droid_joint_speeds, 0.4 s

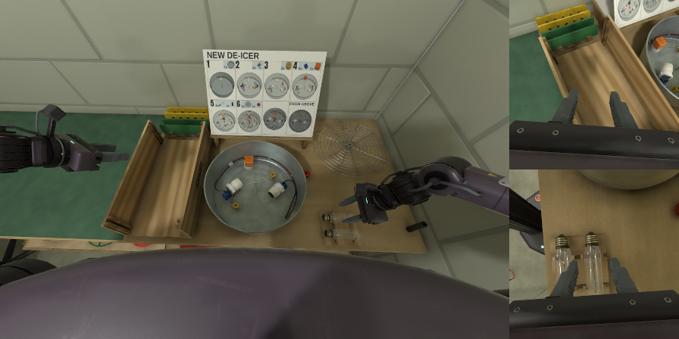R joints 83 85 -116 117 -51 5 -153, 330 -291 75, 0 37 -93, 100 0 0, 47. L joints 116 113 -113 120 -59 7 -111, 427 403 251, 56 -32 -77, -50 -87 0, 46. Torso joints 853. Base. Camera 121 2 688, 51 2 -86, 3 -100 0

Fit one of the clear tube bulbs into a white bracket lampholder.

[-0.13, -0.09, -0.06, -0.12, 0.18, -0.02, -0.07, 0.57, 0.00, 0.00, 0.00, 0.00, 0.00, 0.00, 0.00, 0.58, 0.000, 0.000, 0.000, 0.000]
